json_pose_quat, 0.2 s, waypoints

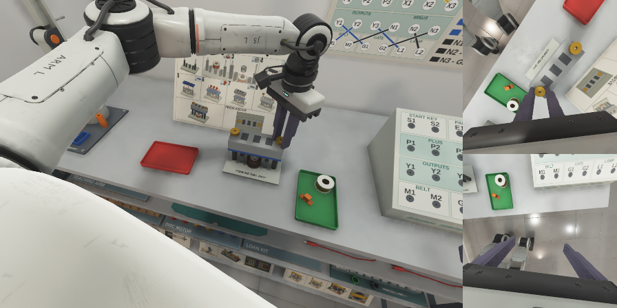R 350 -267 254, 0 0 -100, 0 -100 0, 128. L 544 110 141, 0 0 -100, 51 86 0, 27. Base. Head 29 49. Camera 138 38 532, 57 32 -76, 49 -87 0
{"right": {"position": [0.350, -0.267, 0.254], "rotation": [0.000, -1.000, 0.000, 0.000], "gripper": 0.128}, "left": {"position": [0.544, 0.110, 0.141], "rotation": [0.000, 0.264, 0.964, 0.001], "gripper": 0.027}, "base": [0.000, 0.000, 0.000], "head": [0.513, 0.860]}

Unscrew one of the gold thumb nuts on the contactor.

{"left": {"rotation": [0.000, 0.274, 0.962, 0.000], "gripper": 0.000}, "base": [0.000, 0.000, 0.001], "head": [0.512, 0.859]}
